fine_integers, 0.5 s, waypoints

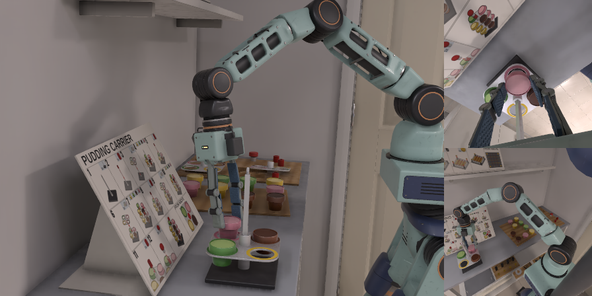R 488 359 111, -16 10 -98, -52 -86 0, 53. Base. Camera 368 1407 474, 13 -97 -20, -99 -14 3
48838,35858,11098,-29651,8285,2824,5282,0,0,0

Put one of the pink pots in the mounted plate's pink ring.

48822,35854,8843,-29666,8275,2847,6701,2,4,0
